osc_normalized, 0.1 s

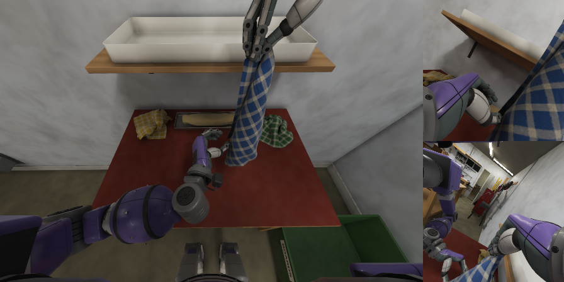R 364 -78 457, 2 35 -94, 7 93 35, 0, tips 10 43 125, 18 49 125, 3 53 128, -13 47 122. L 373 -36 195, 62 -70 -36, -78 -59 -20, 26, tips 15 -26 124, 21 -67 126, 4 -68 125, -12 -68 121. Base. Head 0 54. Camera 98 0 567, 58 0 -81, 0 -100 0

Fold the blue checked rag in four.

[0.000, 0.000, 0.000, 0.000, 0.000, 0.000, 1.00, 0.000, 0.000, 0.000, 0.000, 0.000, 0.000, 0.000, 0.000, 0.000, 0.000, 0.000, 0.000, 0.024, -0.032, -0.015, 0.000, 0.000, 0.000, 0.46, 0.000, 0.000, 0.000, 0.000, 0.000, 0.000, 0.000, 0.000, 0.000, 0.000, 0.000, 0.000, 0.000, 0.000, 0.000, 0.000, 0.000]
